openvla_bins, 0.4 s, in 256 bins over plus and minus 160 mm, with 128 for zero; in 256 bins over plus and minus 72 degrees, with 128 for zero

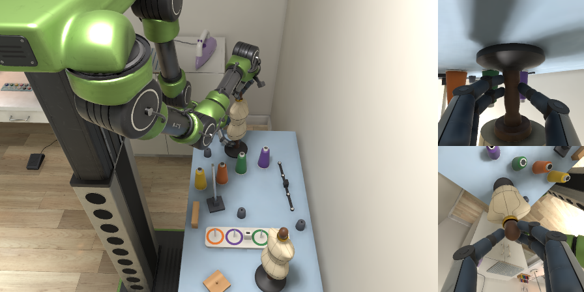R 84 -213 1365, -25 57 78, -70 45 -56, 18, tips 0 -18 145, 12 18 147, -12 17 146. L 75 -21 1578, 57 81 -13, 80 -51 32, 19, tips 0 19 145, 12 -19 145, -12 -15 146. Base. Camera 1977, 0 -68 -74

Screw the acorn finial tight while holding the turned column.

127 129 127 128 173 178 3 128 137 123 128 121 125 128 120 125 128 128 128 128 128 128 8 128 128 128 128 128 128 128 128 128 128 128 128
